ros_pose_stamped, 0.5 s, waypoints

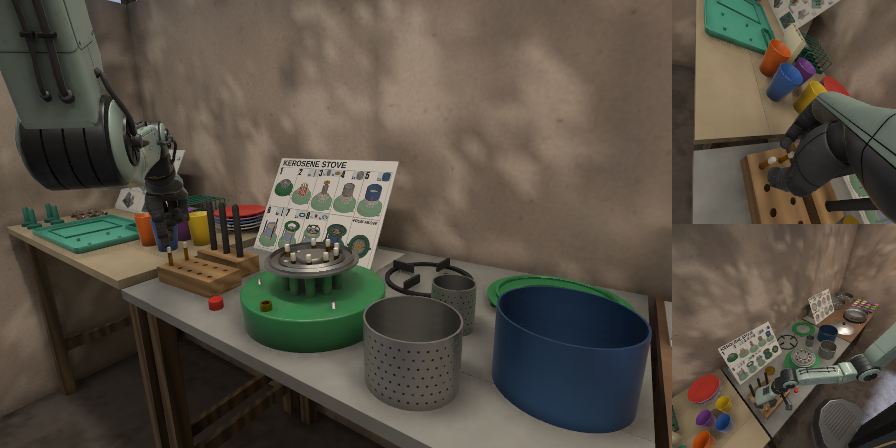R 362 535 114, 0 -1 -100, 53 85 -1, 19, tips 19 30 148, 20 83 150, 8 52 89, -13 49 79. Base. Camera 51 -386 357, 67 70 -25, 72 -69 -3
pose: {position: {x: 0.3616, y: 0.5348, z: 0.1144}, orientation: {x: 0.274, y: 0.962, z: -0.004, w: 0.000}}
gripper: {position: 0.0191}
thumb: {thumb_x: 0.0194, thumb_y: 0.0296, thumb_z: 0.1484}
index: {index_x: 0.0201, index_y: 0.0831, index_z: 0.1497}
middle: {middle_x: 0.0081, middle_y: 0.0524, middle_z: 0.0895}
ring: {ring_x: -0.0134, ring_y: 0.0485, ring_z: 0.0793}
base: {forward: 0.0000, left: 0.0000, turn_left: 0.000}

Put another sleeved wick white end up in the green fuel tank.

pose: {position: {x: 0.3620, y: 0.5372, z: 0.1142}, orientation: {x: 0.274, y: 0.962, z: 0.000, w: 0.000}}
gripper: {position: 0.0195}
thumb: {thumb_x: 0.0196, thumb_y: 0.0302, thumb_z: 0.1484}
index: {index_x: 0.0199, index_y: 0.0828, index_z: 0.1497}
middle: {middle_x: 0.0081, middle_y: 0.0525, middle_z: 0.0897}
ring: {ring_x: -0.0134, ring_y: 0.0485, ring_z: 0.0790}
